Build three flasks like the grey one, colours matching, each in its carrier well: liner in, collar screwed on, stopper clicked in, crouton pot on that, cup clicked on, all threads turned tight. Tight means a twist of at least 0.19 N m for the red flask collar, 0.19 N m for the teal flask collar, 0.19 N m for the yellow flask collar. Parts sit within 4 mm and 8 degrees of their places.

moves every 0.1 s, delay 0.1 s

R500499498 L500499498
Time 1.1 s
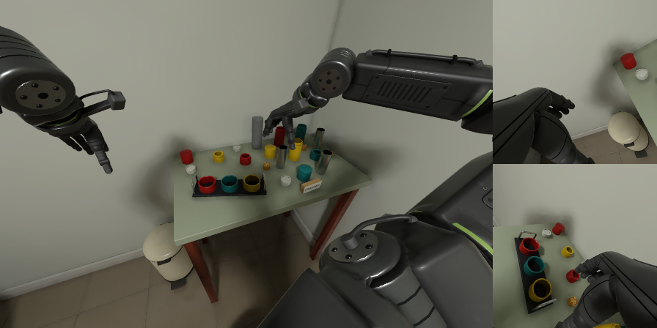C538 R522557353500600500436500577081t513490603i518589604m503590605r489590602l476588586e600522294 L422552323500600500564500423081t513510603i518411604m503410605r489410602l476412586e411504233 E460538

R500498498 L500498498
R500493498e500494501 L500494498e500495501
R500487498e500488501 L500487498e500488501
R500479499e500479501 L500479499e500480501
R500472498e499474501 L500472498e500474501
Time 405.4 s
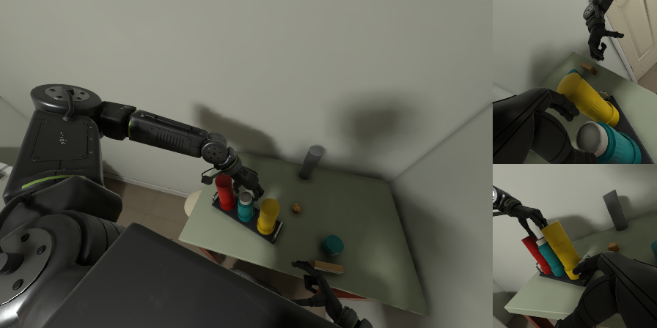C552 R534643257409534521522500597077t513494605i520584605m505584605r492534555l482532550e547604159 L500624316500600500406500534054t513494604i520428605m506428605r492467555l482467550e412550322 E523552

L550475503500508500500t500503500i500499500l500500501e546488523
L561496504500510500500i500497500r500500501e564496528
L567512505500511500500i500498500
L568525504500511499500
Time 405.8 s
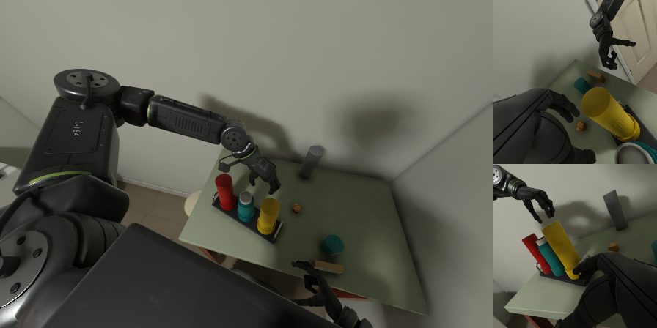C552 R534643257409534521523500597077t513494605i520584605m505584605r492534555l482532550e547604159 L515615318499600500409499542049t513491604i520430605m505430605r492466555l482467550e423546327 E523552

L567534504500511499500
L564540503500510499500
L561545503501510499500e567540502
L555551503501509499500e564543496
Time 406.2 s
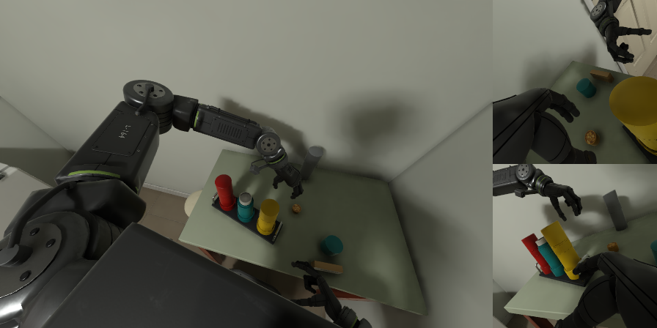C552 R534644257409534521523500597077t513494605i520584605m505584605r492534555l482532550e547604159 L535626319499600499415499552050t513492604i520429605m506430605r492466555l482467550e445553333 E523552

L549557503501508498500e557547490
L539563502501506499500e549550485
L528565501501504499500e540550482
L516558500e528542483
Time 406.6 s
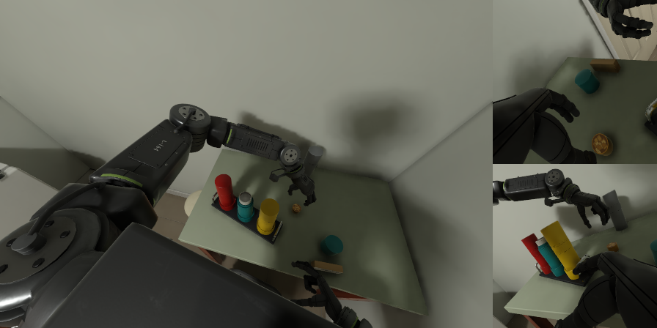C552 R534644257409534521523500597077t513494605i520584605m505584605r492534555l482532550e546604159 L548639321499600499419500559050t513492604i520429605m506430605r492466555l482467550e464566331 E523552

L507547500501501499500e518533486
L502530500
hold
L499507500
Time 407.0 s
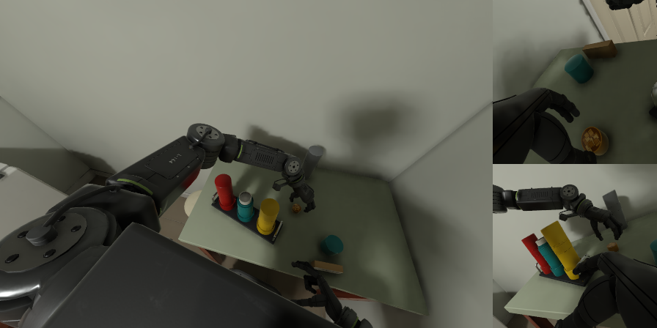C552 R534643257409534521522500597077t513494605i520584605m505584605r492534555l482532550e546604159 L553655321500600500420500560050t513492604i520429605m506430605r492466555l482467550e471577326 E523552

hold
hold
L499500499
L499501499
L498507499
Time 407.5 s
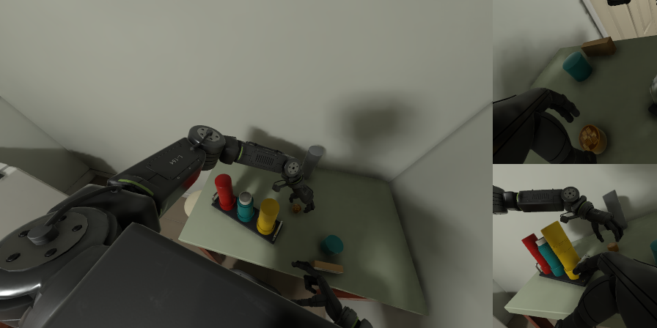C552 R534643257408534521522500597077t513494605i520584605m505584605r492534555l482532550e547604159 L553657321500600500420500560050t513492604i520429605m506430605r492466555l482467550e471578326 E523552

L498514499t500496500i500503500m500503500
L498519499t500494500i500505500m500505500
L499520499i500505500
L499516499t500495500i500505500m500505500
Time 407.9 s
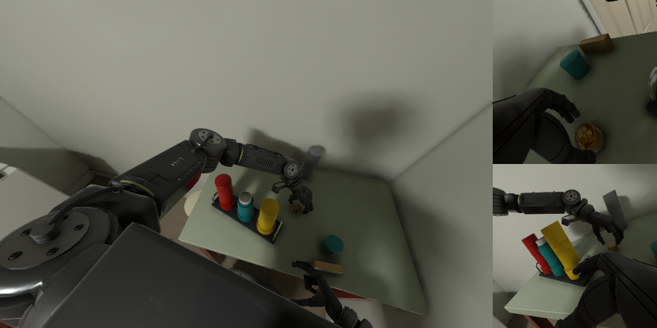C552 R534643257408534521522500597077t513494605i520584605m505584605r492534555l482532550e547604159 L553660321500600500420500560045t513489604i520432605m506432605r492466555l482467550e472581325 E523552

L499509499500501500500t500496500i500505500m500505500
Lt500496500i500505500m500505500
Lt500496500i500505500m500505500
Lt500496500i500505500m500505500
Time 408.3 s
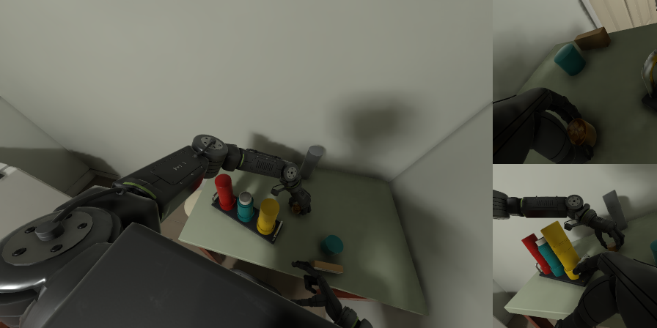C552 R534643257408534521522500597077t513494605i520584605m505584605r492534555l482532550e547604159 L552664321500600500421500561033t513484604i520438605m505438605r492466555l482467550e473584323 E523552

Lt500501500i500503500m500499500
Lt500495499i500501499m500501499l500500499
Lt500490498i500503499m500503499r500500498l500500498
Lt501486497i499505499m500506498l501500498
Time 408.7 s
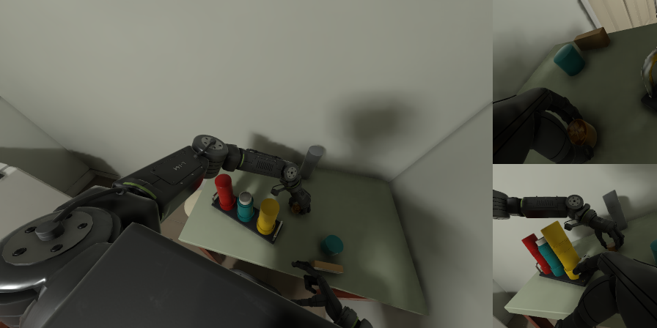C552 R534643257408534521522500597077t513494605i520584605m505584605r492534555l482532550e547604159 L552664321500600500421500561032t513485605i520441606m506439605r492466555l482467550e473584323 E523552

Lt501488498r500500497l501500498
L500498499i499506499m499507498l501500498
L499489499r500500498
L499477500r500500498l500500498
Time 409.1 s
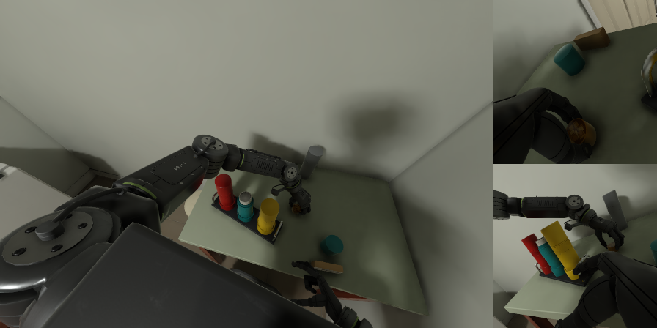C552 R534643257408534521522500597077t513494605i520584605m505584605r492534555l482532550e547604159 L552664321500600500421500561030t513482604i520440605m505440605r492466553l483467547e473584323 E523552

L498460500t501488498r500500498e490471514
L497446499e488461518
L493435499r500500498l500499498
L487431498500501500500
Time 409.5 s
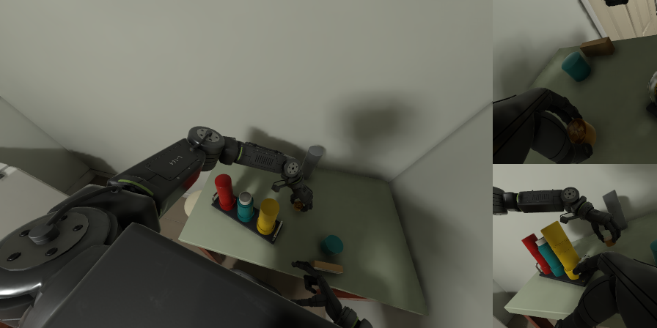C552 R534644257408534521522500597077t513494605i520584605m505584605r492534555l482532550e547604159 L552655321500600500421500561030t513482604i520440605m505440605r492467550l482467546e471577326 E523552

L478431497500503500500
L469434496500504500500r500499498l500499499e463456513
L460440495499505500500
L452446494499505500500
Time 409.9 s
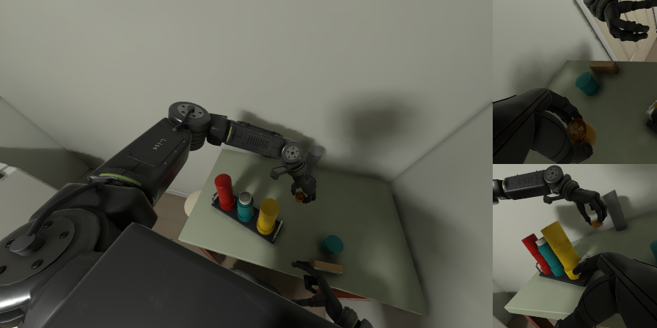C552 R534643257408534521522500597077t513494605i520584605m505584605r492534555l482532550e546604159 L549637320500600501422500562030t513482605i520440605m505440605r492466549l482466544e462563332 E523552

L444453494499506501500
L439460493499507501500t500488498m501506499r500499499e440475497
L434466493499507501500
L432472493499508500500
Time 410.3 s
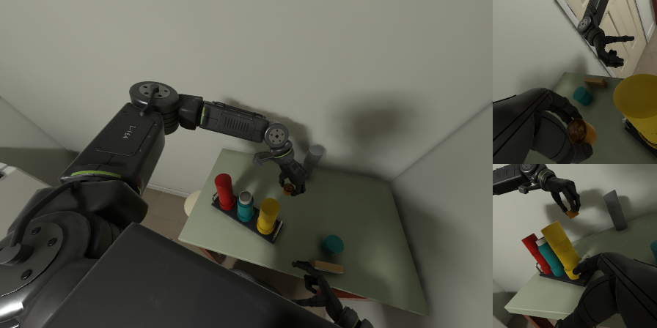C552 R534643257408534521522500597077t513494605i520584605m505584605r492534555l482532550e547604159 L532618319500600501425500567030t513482605i520440605m505440605r492465547l482465543e446553333 E523552

L430480493499508500500
L431488493500508501500e438495479
L439503493500507501500e449501480
L451517494500506501500e463506483
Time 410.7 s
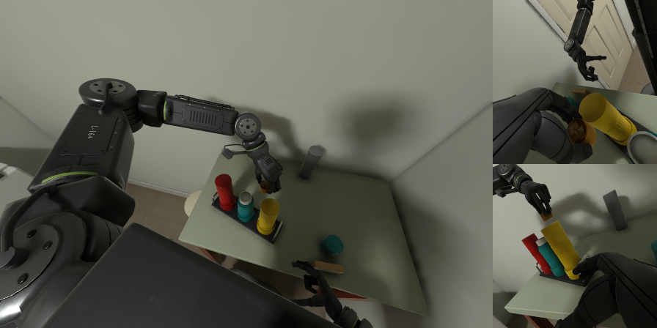C552 R534643257408534521522500597077t513494605i520584605m505584605r492534555l482532550e547604159 L512612317501600500431500572030t513482605i520440605m506440606r492465547l482465543e427550329 E523552

L467526496
L482528497
L492521498
L497512499
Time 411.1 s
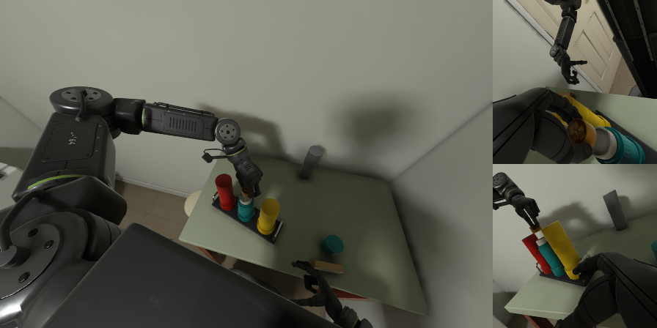C552 R534643257409534521522500597077t513494605i520584605m505584605r492534555l482532550e547604159 L500618316501600500434500576030t513482605i520440605m506440606r492465547l482465543e417553324 E523552

L499505499
hold
hold
hold
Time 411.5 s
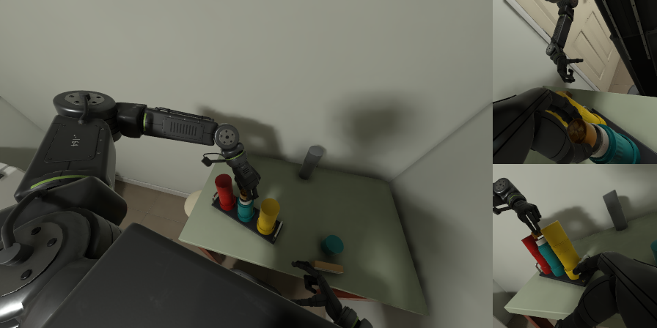C552 R534643257409534521522500597077t513494605i520584605m505584605r492534555l482532550e547604159 L499621316500600500435500576030t513482605i520440605m506440606r492465547l482465543e417554324 E523552

L500503499
L500507499501500499500
L500511499
L500512498t501491498i500505499m499505498r500499500
Lt500497500i500502500m500502500
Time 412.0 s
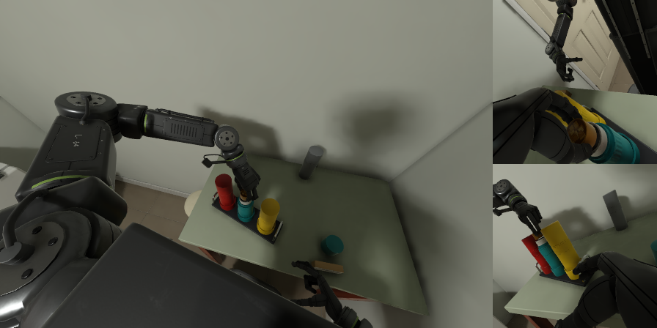C552 R534643257409534521522500597077t513494605i520584605m505584605r492534555l482532550e547604159 L499623316501600501435500576030t513482605i520440605m506440606r492465547l482465543e417555324 E523552

L500505499500501500500t500501500i500499500m500499500r500501500
Lt500501500i500498500r500501500
L500500499t500501500i500498500m500498500
Lt500502500i500497500m500497500
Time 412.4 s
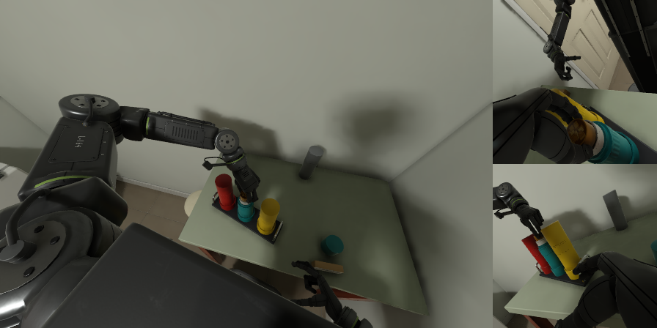C552 R534643257409534521522500597077t513494605i520584605m505584605r492534555l482532550e547604159 L499625316501600501435500576033t513484605i520439605m506439606r492465547l482465543e418556324 E523552

Lt500505500i500495500m500494500r500500501l500500501
Lt500508500i500492500m500492500r500502502l500501503
Li500493500r500501505
Lt500504500r500501503l501502503
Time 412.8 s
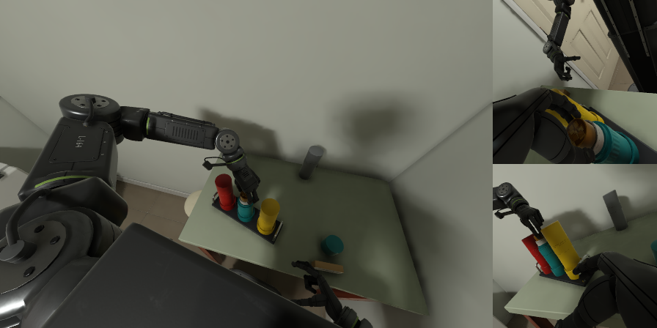C552 R534643257409534521522500597077t513494605i520584605m505584605r492534555l482532550e547604159 L499625316501600501435500576046t513490605i520432605m506432606r492466549l482466545e418556324 E523552

Lr500500503l501501503
L500498499r499499503l501501502
L501489498r499499503
L504477497500499500500t500503500i500497500m500496500r500500503l500500501
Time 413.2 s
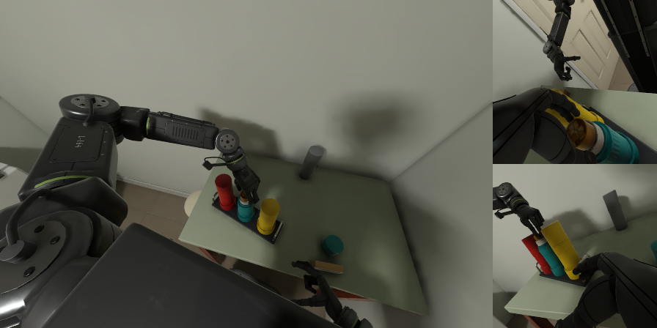C552 R534643257409534521522500597077t513494605i520584605m505584605r492534555l482532550e547604159 L499625316501600501435500576050t513493605i520430605m506430606r492466553l482467548e418556324 E523552

L513465493500498500500t500508500i500491500m500491500l500500501e504484503
L525458489500496500500t500511500i500489500m500489500l500500501e515480507
L541464482500494500500l500500501e530480514
L554475477500491500500e544483518
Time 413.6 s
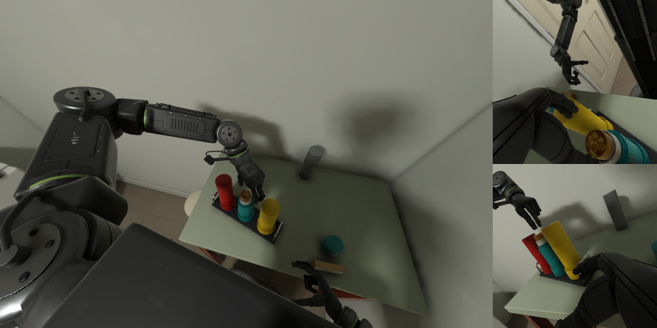C552 R534644257409534521522500597077t513494605i520584605m505584605r492534555l482532550e547604159 L503615314501600501434500575069t513502605i520420606m506420606r492466555l482468549e419552325 E523552

L563490474500490500500e555488520
L567502472500489500500e564494518
Re500503499 L568511471500489499500e569498515
L568515470499489499500e573500510
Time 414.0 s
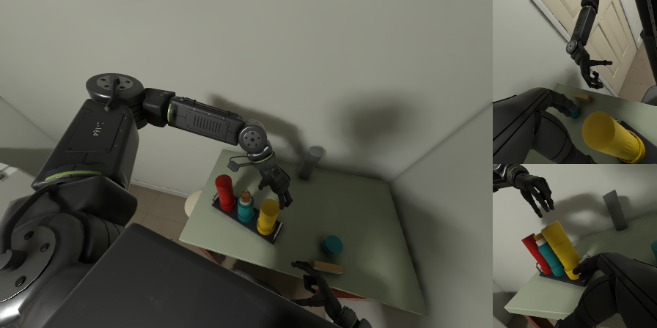C552 R534644257409534521522500597077t513494605i520584605m505584605r492534555l482532550e547604160 L522612307500600501426499568073t513504605i520418606m506418606r492466555l482467550e433548331 E523552

L568516470500489499500
L568518470500489499500
L567519471500489499500
L567520471500489499500e573505490
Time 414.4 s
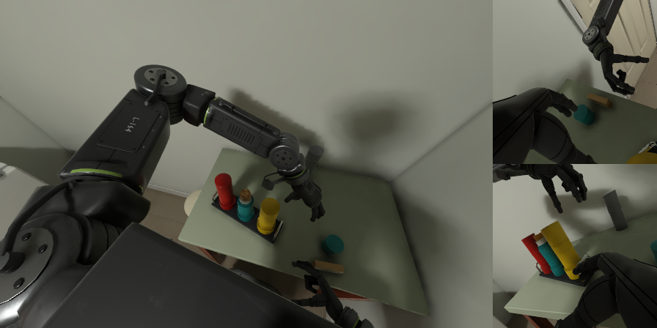C552 R534642257409535521522500597077t513494605i520584605m505584605r492534555l482532550e547604159 L542615299499600501419499559073t513504605i520418606m506418606r492466555l482467550e455546333 E523552

L566524472500490499500e571509485
L564528473500490499500e570513480
L559536475500491499500
L553544477500491499500e553536475
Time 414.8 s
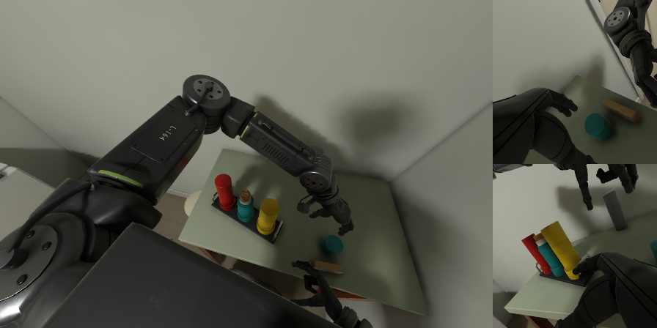C552 R534643257408534521523500597077t513494605i520584605m505584605r492534555l482532550e546604159 L562624290499600500413499550073t513504605i520418606m506418606r492466555l482467550e477550329 E523552

L543553482500493498500e536557476
L532558486500495498500e522570476
L518554492e509569479
L508545496501498499500e500556483
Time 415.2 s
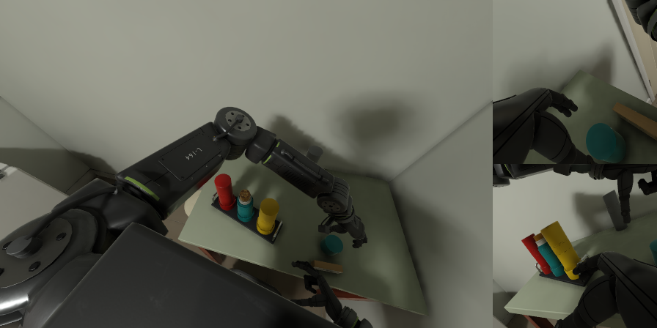C552 R534644257408534521522500597077t513494605i520584605m505584605r492534555l482532550e546604160 L575639285499600499410500544073t513504605i520418606m506418606r492466555l482467550e490563322 E523552

L502529499e497537489
L499516499
hold
hold
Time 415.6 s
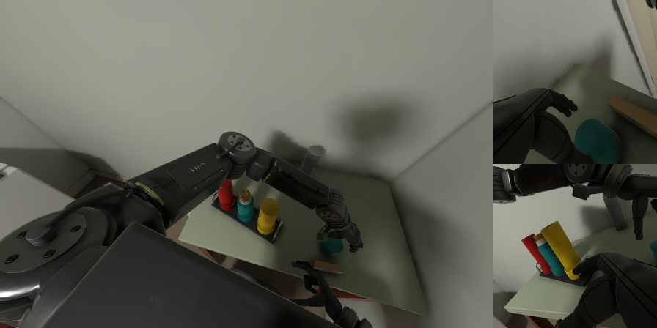C552 R534643257408534521522500597077t513494605i520584605m505584605r492534555l482532550e546604159 L577648284500600500410500543073t513504605i520418606m506418606r492466555l482467550e491577318 E523552

hold
L499500500
L499501500
L499506500e498509497
L499513500e496518493
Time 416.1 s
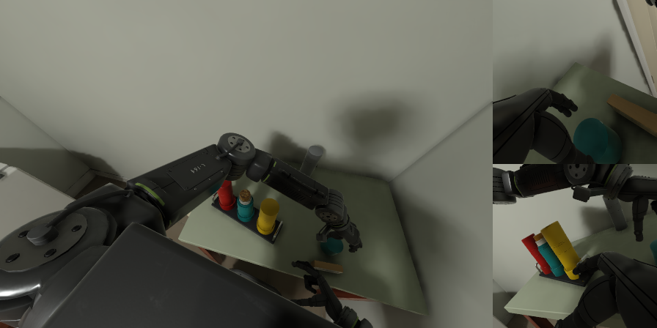C552 R534643257408534521522500597077t513494605i520584605m505584605r492534555l482532550e546604159 L577649284500600500410500543073t513504605i520418606m506418606r492466555l482467550e491578318 E523552

L499520500e494527489
L498524500t500499500i500502500m500502500e494530487
L498524500t500496500i500504500m500504500e495528487
L498521500i500504500e496524488
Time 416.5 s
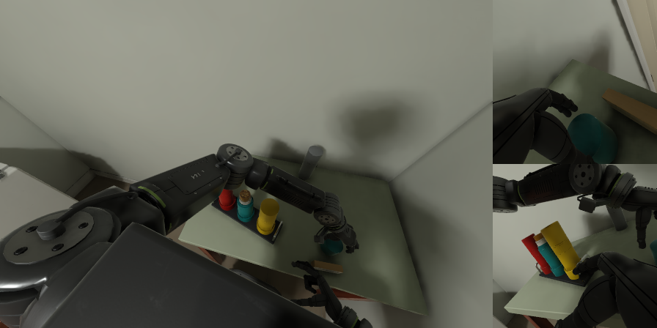C552 R534644257408534521522500597077t513494605i520584605m505584605r492534555l482532550e546604160 L577655285500600500410500543072t513503605i520419606m506419606r492466555l482467550e489585315 E523552

L499514500i500504500m500504500e497518490
Lt500497500i500504500m500504500e497513493
Li500504500m500504500
Lt500497500i500504500m500505500
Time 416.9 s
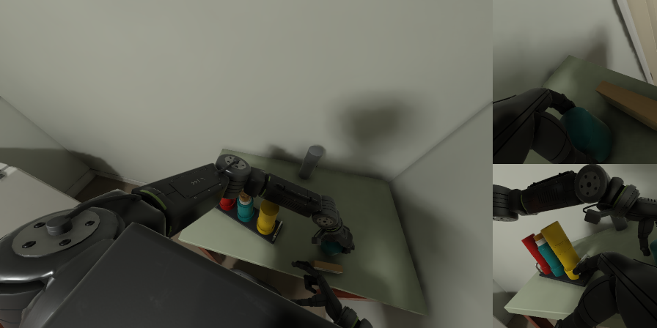C552 R534644257408534521522500597077t513494605i520584605m505584605r492534555l482532550e546604159 L577659285500600500410500543063t513500605i520424606m506423606r492466555l482467550e488591312 E523552

L498500500500501500500i500504500m500505500
Lt500498500i500504500m500505500
Lt500498500i500504500m500505500
L499499499500500500500t500501500i500499500m500501500
